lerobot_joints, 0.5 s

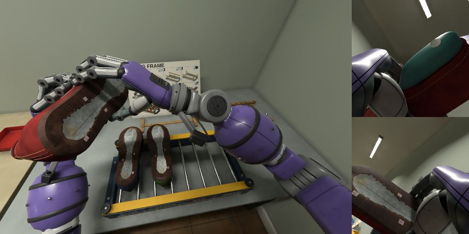R joints 67 21 -54 120 111 -22 -38, 327 173 405, -16 93 -35, 8 36 93, 73, tips 16 2 125, 20 89 125, 4 92 125, -13 95 122. L joints 16 7 27 119 153 -71 -59, 319 203 395, 16 -93 33, -6 -34 -94, 74, tips 16 -3 124, 20 -91 128, 3 -92 126, -13 -93 122. Torso joints 468. Base. Head 6 46. Camera 149 8 557, 69 7 -72, 10 -100 0
{"right_j1.pos": 67.4, "right_j2.pos": 21.5, "right_j3.pos": -53.9, "right_j4.pos": 120.1, "right_j5.pos": 111.5, "right_j6.pos": -21.9, "right_j7.pos": -37.9, "right_grip.pos": 76, "right_thumb_x.pos": 15.6, "right_thumb_y.pos": 2.5, "right_thumb_z.pos": 124.8, "right_index_x.pos": 20.5, "right_index_y.pos": 89.5, "right_index_z.pos": 125.5, "right_middle_x.pos": 3.7, "right_middle_y.pos": 91.6, "right_middle_z.pos": 125.3, "right_ring_x.pos": -13.1, "right_ring_y.pos": 94.9, "right_ring_z.pos": 121.7, "left_j1.pos": 16.1, "left_j2.pos": 6.7, "left_j3.pos": 27.3, "left_j4.pos": 119.2, "left_j5.pos": 153.2, "left_j6.pos": -70.8, "left_j7.pos": -58.5, "left_grip.pos": 77, "left_thumb_x.pos": 16.4, "left_thumb_y.pos": -2.7, "left_thumb_z.pos": 124.3, "left_index_x.pos": 20.1, "left_index_y.pos": -90.8, "left_index_z.pos": 128.2, "left_middle_x.pos": 3.4, "left_middle_y.pos": -91.6, "left_middle_z.pos": 125.5, "left_ring_x.pos": -12.8, "left_ring_y.pos": -93.0, "left_ring_z.pos": 121.8, "t1.pos": 467.6, "forward.pos": 0.0, "left.pos": 0.0, "turn_left.pos": 0.0, "pan.pos": 5.7, "tilt.pos": 45.9}

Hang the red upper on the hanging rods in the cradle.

{"right_j1.pos": 67.5, "right_j2.pos": 21.5, "right_j3.pos": -54.0, "right_j4.pos": 120.2, "right_j5.pos": 111.5, "right_j6.pos": -21.7, "right_j7.pos": -37.7, "right_grip.pos": 61, "right_thumb_x.pos": 17.0, "right_thumb_y.pos": 46.1, "right_thumb_z.pos": 117.8, "right_index_x.pos": 20.0, "right_index_y.pos": 65.6, "right_index_z.pos": 123.4, "right_middle_x.pos": 4.0, "right_middle_y.pos": 78.7, "right_middle_z.pos": 124.1, "right_ring_x.pos": -12.7, "right_ring_y.pos": 88.9, "right_ring_z.pos": 122.2, "left_j1.pos": 16.1, "left_j2.pos": 6.6, "left_j3.pos": 27.2, "left_j4.pos": 119.2, "left_j5.pos": 153.2, "left_j6.pos": -70.8, "left_j7.pos": -58.6, "left_grip.pos": 100, "left_thumb_x.pos": 15.2, "left_thumb_y.pos": 10.7, "left_thumb_z.pos": 123.6, "left_index_x.pos": 20.8, "left_index_y.pos": -104.3, "left_index_z.pos": 124.7, "left_middle_x.pos": 4.4, "left_middle_y.pos": -101.3, "left_middle_z.pos": 125.7, "left_ring_x.pos": -12.9, "left_ring_y.pos": -103.9, "left_ring_z.pos": 122.2, "t1.pos": 467.8, "forward.pos": -0.1, "left.pos": -0.2, "turn_left.pos": 0.0, "pan.pos": 5.7, "tilt.pos": 45.9}
